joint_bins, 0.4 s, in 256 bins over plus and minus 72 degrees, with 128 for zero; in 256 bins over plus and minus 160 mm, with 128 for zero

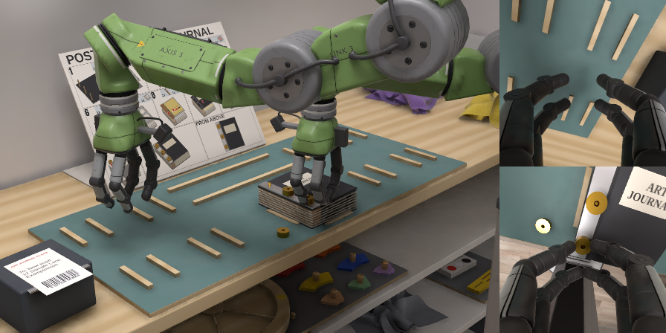R joints -44 -28 57 70 137 123 -105, 327 42 67, 0 0 -100, 28 -96 0, 16, tips 18 -15 146, 18 16 146, -18 6 143, -18 -7 143. L joints 18 -16 72 42 41 -120 -49, 481 330 109, 0 0 -100, -32 95 0, 32, tips 18 24 147, 18 -24 146, -18 -24 147, -18 24 146. Torso joints 778. Base. Camera -495 939 626, 69 -62 -38, -67 -74 -2

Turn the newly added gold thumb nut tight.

126 138 116 133 125 133 211 1 128 129 128 128 127 128 128 128 128 128 128 128 128 128 128 128 128 128 128 66 128 128 128 128 128 128 128 128 128 128 128 128 128 128 128 128
